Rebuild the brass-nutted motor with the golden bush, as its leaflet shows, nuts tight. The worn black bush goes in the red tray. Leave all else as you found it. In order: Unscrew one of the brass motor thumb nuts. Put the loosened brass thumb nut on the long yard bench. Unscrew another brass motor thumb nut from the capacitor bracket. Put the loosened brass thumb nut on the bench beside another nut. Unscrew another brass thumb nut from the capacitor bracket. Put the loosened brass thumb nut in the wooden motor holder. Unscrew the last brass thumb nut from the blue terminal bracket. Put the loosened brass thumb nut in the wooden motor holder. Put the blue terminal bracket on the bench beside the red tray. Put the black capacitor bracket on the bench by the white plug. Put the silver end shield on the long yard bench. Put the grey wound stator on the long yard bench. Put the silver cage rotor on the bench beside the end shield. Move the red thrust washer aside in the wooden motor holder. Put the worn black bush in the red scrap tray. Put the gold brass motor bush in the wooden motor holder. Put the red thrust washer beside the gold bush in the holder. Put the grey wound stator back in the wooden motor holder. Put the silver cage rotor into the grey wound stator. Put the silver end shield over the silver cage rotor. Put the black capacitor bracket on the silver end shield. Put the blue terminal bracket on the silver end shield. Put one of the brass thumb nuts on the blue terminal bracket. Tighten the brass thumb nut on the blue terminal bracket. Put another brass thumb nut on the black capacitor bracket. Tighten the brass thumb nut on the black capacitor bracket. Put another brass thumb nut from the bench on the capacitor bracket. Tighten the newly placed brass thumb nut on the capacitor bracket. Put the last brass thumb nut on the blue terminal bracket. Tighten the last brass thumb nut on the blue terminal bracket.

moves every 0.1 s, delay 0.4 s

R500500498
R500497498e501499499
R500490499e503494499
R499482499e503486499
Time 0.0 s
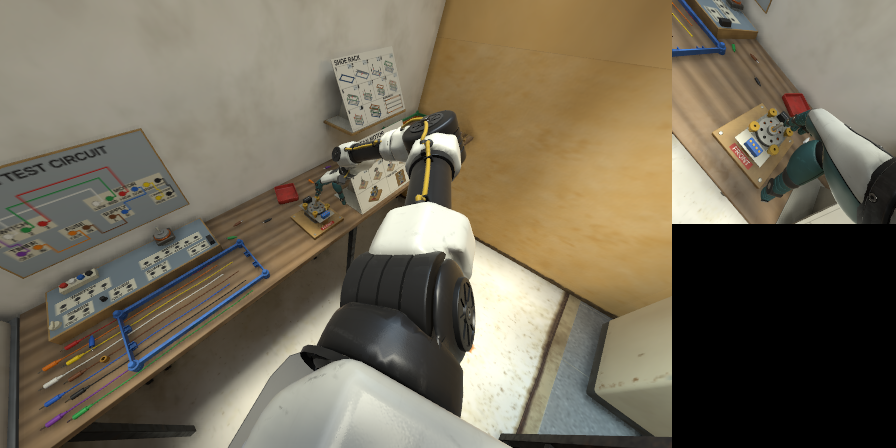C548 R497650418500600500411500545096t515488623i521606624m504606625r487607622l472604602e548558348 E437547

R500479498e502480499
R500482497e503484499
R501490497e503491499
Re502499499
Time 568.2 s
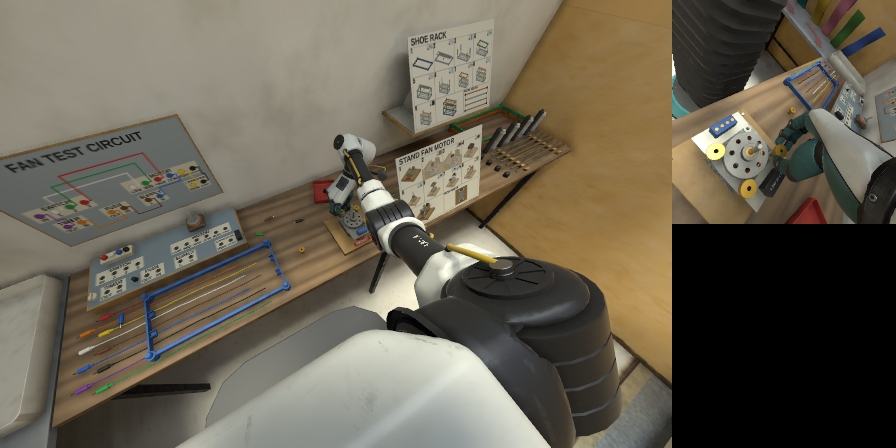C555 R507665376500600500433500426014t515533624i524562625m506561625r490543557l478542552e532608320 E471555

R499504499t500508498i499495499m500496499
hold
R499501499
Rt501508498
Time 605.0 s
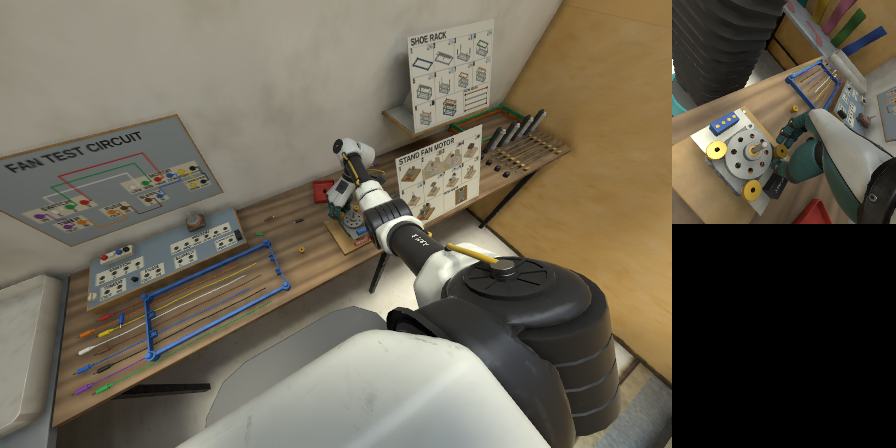C555 R507669376500600500432500426023t515528625i524565625m506566625r490540565l478539558e531607320 E471555

R499500498501551500500t506537481i497480492m499483492r500500497l501501497
R499500498501556500500t506534483m499484493r500500497
R498500497501558501500t505531485i496483493m499485493r500500497l500500498
R498500498500559501500t504527488i497487495m500489495r500500497l500500498
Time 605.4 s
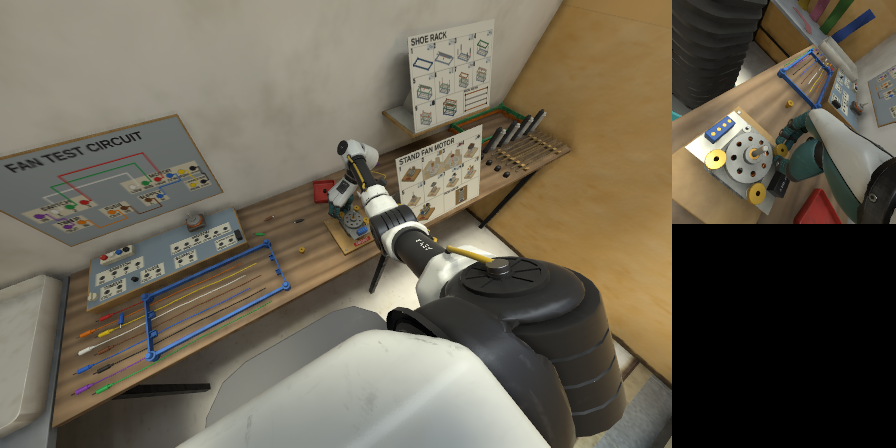C555 R507669376501600500419500441013t515534623i524562625m506561623r490540564l479539558e537612317 E471555

R498500498500558501500t503520492i498490497m500492497l500500498
R498500499501557500500t503516494i498492498m501494498r500501497l500501498
R498500499501548500500t502512496i499494498m501496498l500501498
R498500500501528500500t502509498i499495499m501497499
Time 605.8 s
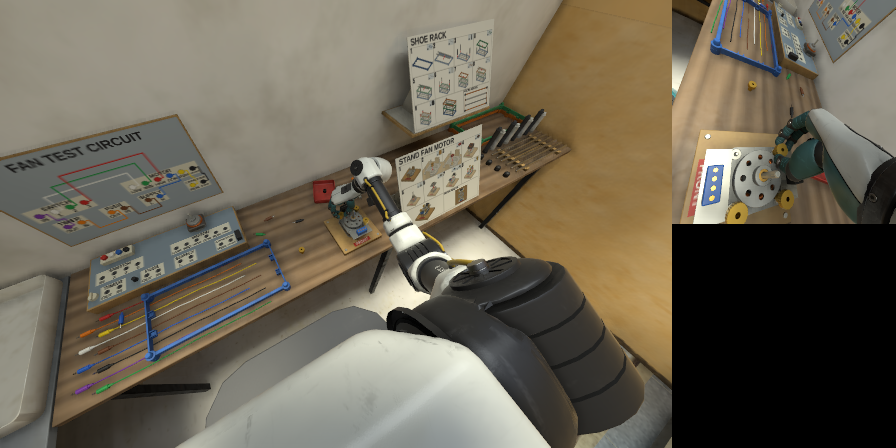C555 R507669376501600500401501510011t515535623i524561624m505561624r491540561l479540555e553624300 E471555

R498500500501511499500t501507498i499496499m500497499r499501499l500501499
Rt502509498i499495499m500496499
Rt502509497r499502499l500501499
Rt502507498i499496499m500497499
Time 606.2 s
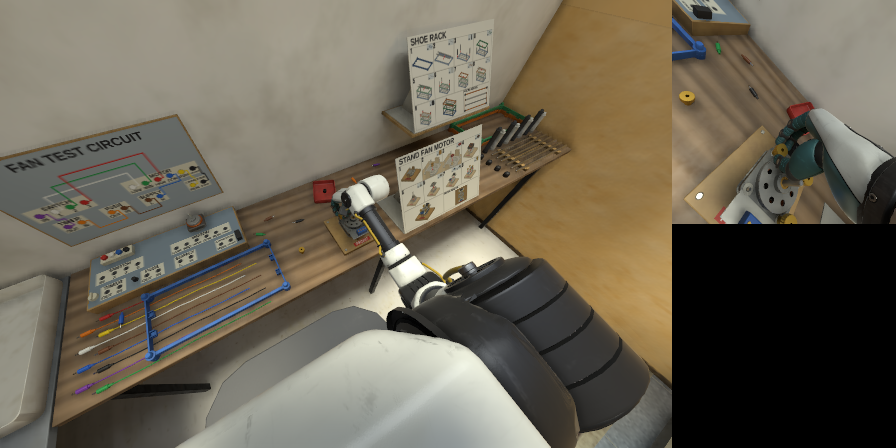C555 R507669376499600499434500575013t515535623i524562625m506562624r491541557l479540552e552632285 E471555

R499501500500499500500t501503499i499498499m500499499r501500500
R499501500500497500500t500499500i500501500m500501500r500499501l500499501
R499501500500482500500t500498500i500503500m500503500
R500501499500462499500t500497500i500504500m500504500
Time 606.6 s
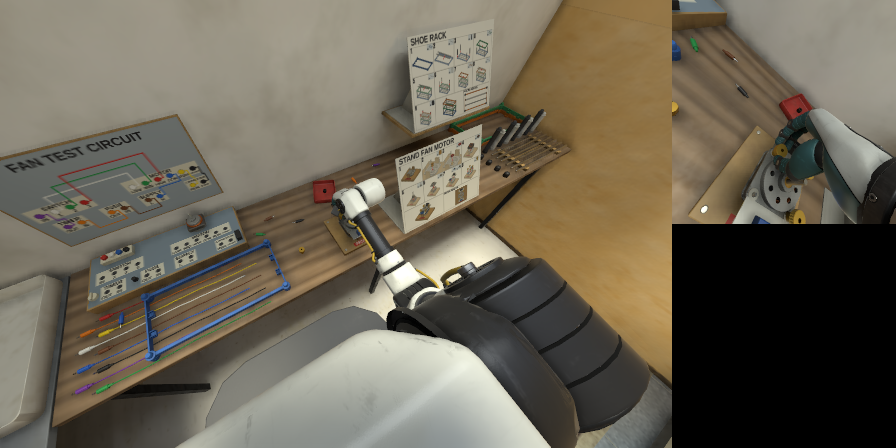C555 R507669376500600500442500581014t514533624i524562625m506562625r490542556l478542551e549633283 E471555

R500501500500448500500t500498500i500503500
R500501500499443500500i500501500
R500500501499442501500t501498500r500500503l501499503
R500499500500441501500r500500504l501499504
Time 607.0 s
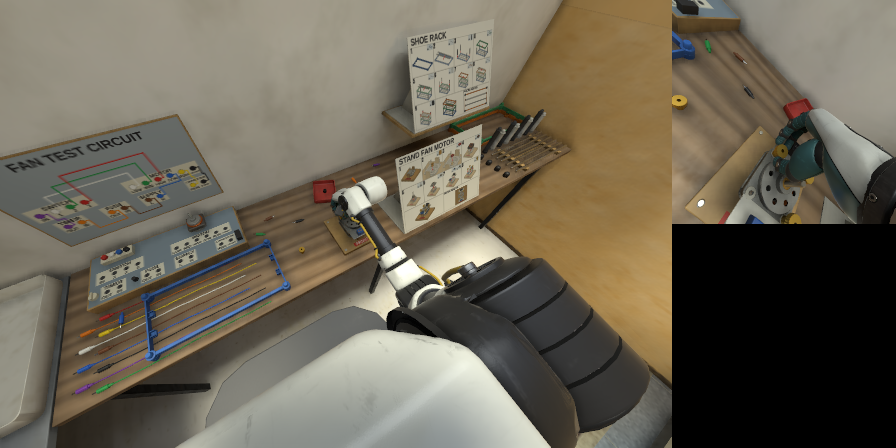C555 R507669376500600500430500571018t514531624i524564625m506564625r490541557l478541552e551632285 E471555

R499499500500442501500
R499500500499446501500m500500501r500500503l500499504
R498500500499450500500r500500503l501499503
R498500498499459500500
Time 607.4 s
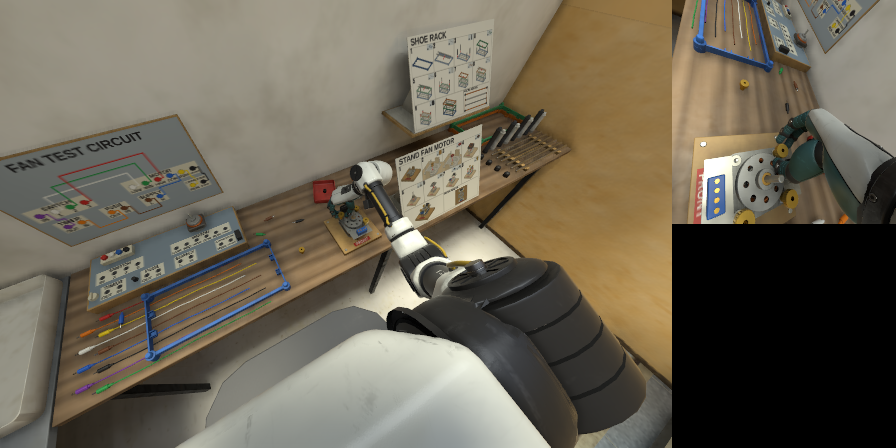C555 R507670376501600500400501502022t514529624i524566625m506566624r490541559l478540553e553624300 E471555

R499499498499476500500r500500502l500500502
R500499498r500500502l500500501
hold
Rr500499501
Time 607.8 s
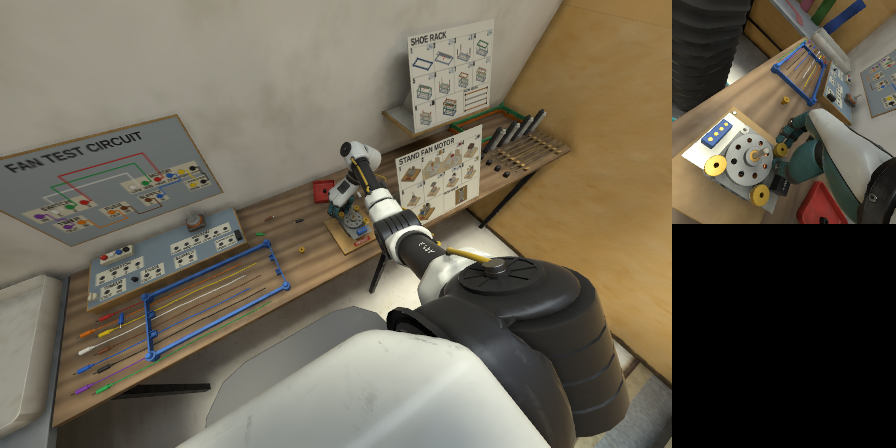C555 R507669376500600501423500436023t515528624i524566625m506566625r490541563l479539558e538613316 E471555

Rr500499501
hold
Rt500504500i500496500m500495500
hold
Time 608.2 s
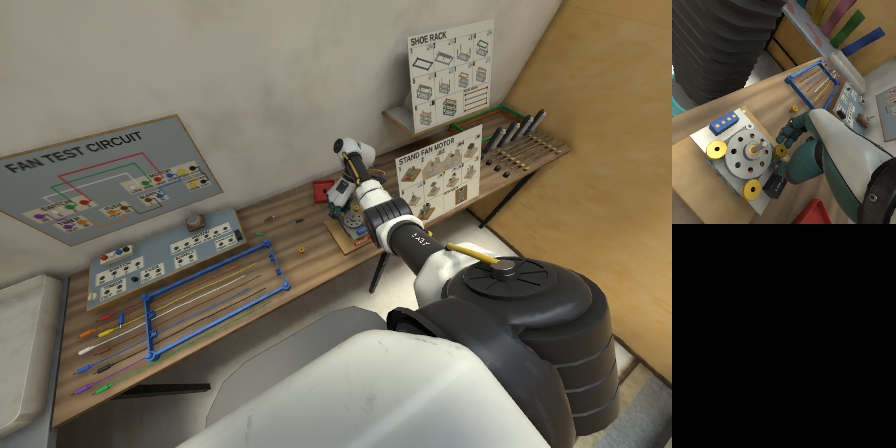C555 R507669376500600500432499426023t515528624i524566625m506566625r490541565l479539559e531607321 E471555

R500501499501508500500t500501500i500499500m500499500
R500501499501524499500t501509498i499496499m500496498r500500499
R500501499500538499500t502522492i498490496m500490495r500500497l500501498
R500500498500547500500t504532486i497483494m499484493l501500497
R499500498500553501500r500500497l501501497
R499500498501557501500t504527488r500500497l501501498
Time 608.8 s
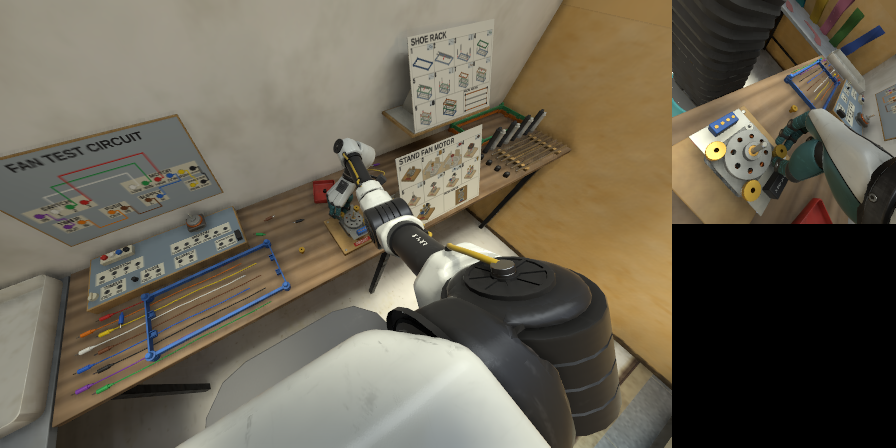C555 R507669376500600500430500429017t515530624i524563625m506562626r490540566l479539559e532608320 E471555

R499500498501558500500t503524490i498486495m501489495l501501498
R498500498501558500500t502520492i498489496m501491496r500500497l500500498
R498500499500558500500t502515494i499492497m501493497l500500498
R498500499501556500500t501509497i499495498m500496498r500501497l500500498
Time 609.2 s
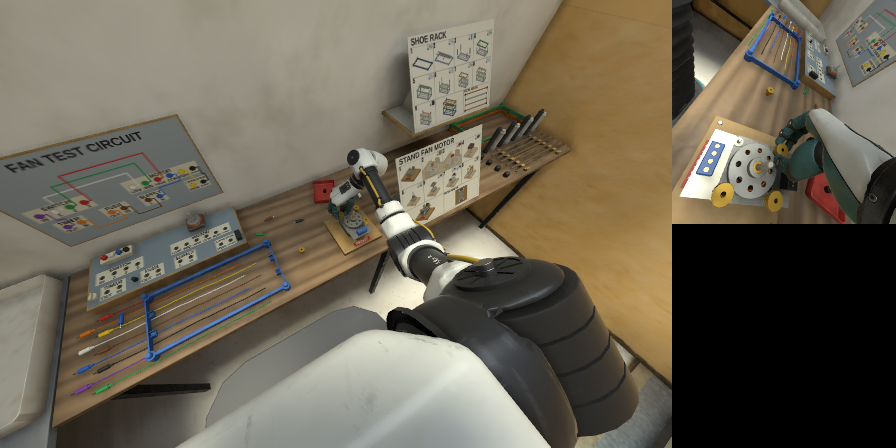C555 R507669376501600500402501481011t515535623i524561625m505560624r490540563l479539556e548620307 E471555

R498500499501539500500t501506498i499496499m501497499l500501498
R499500499501519500500r500501498l500501498
Rt503510498i499495499m500494498r500501498
Rt503513496i499493498m500493497l500501499
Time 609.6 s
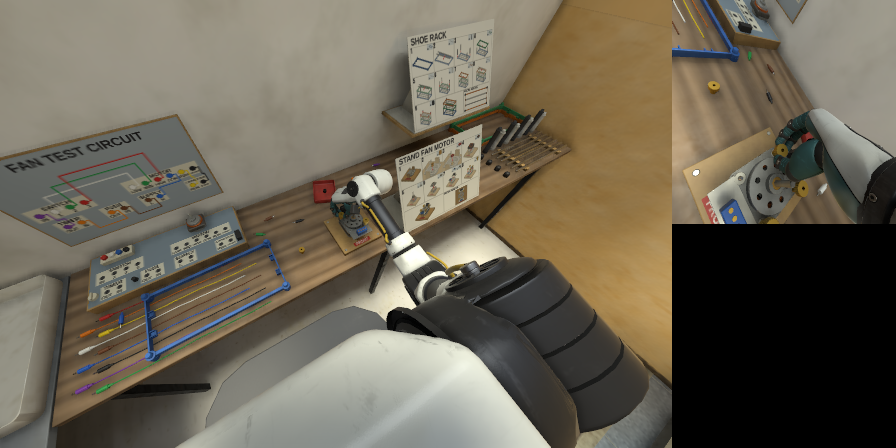C555 R507669376500600499417501556012t515534623i524561625m506561625r490540560l479540554e554630290 E471555

Rt503510497i499494498m500495497r499501499
Rt501505499i499497499m500497499r500501500
R499500499500499499500t500501500i499500500m500499500r500500501l500499500
R499500499500490500500t500498500i500502500m500502500
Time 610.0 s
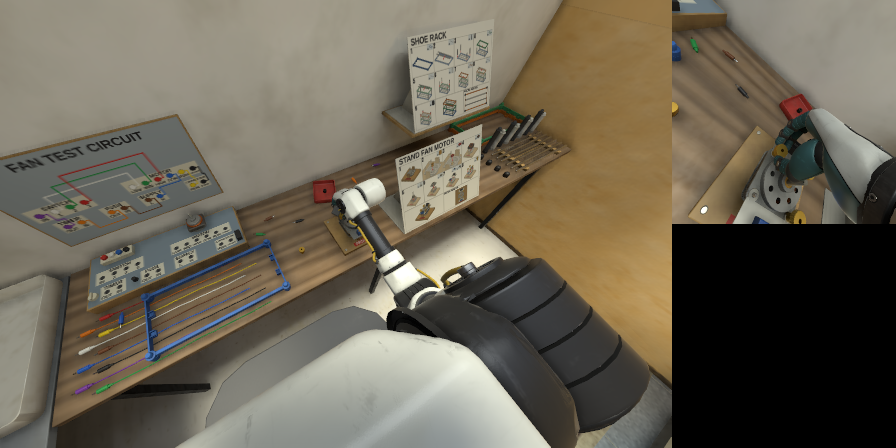C555 R507669376499600500442500582014t514533623i524562625m506562625r490541557l478541552e550633283 E471555

R499501499500471500500t500497500i500504500m500504500r500499500
R500501500500454500500i500503500m500503500
R500501500500445500500t500498500
R500500501500442500500m500501500r500500502l501500501
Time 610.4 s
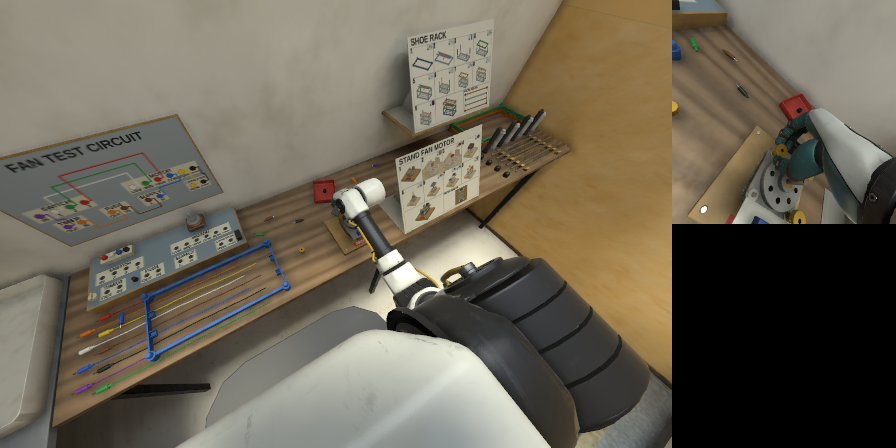C555 R507669376500600500442500581015t514532624i524562625m506562625r490542557l478542551e549633283 E471555

R499500501499442501500t500498500l501499503
R500499500499442501500r500499505l501499504
R499499500499444501500r500500502l500499505
R499500500500448500500r500500502
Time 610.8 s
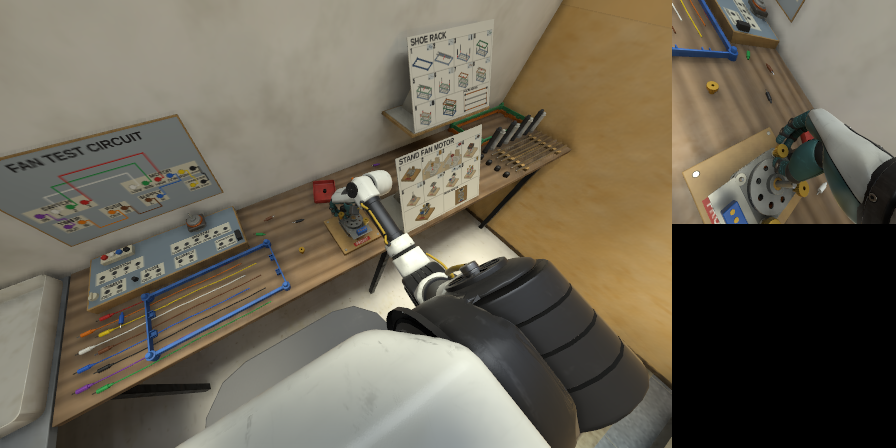C555 R507670376501600500409501541021t514530624i524566625m506565625r490541557l478541551e555628293 E471555

R498500499500453500500r500500502l500500504
R499500498499467500500l500500502
R499499498r500500502l500500502
Rr500500502
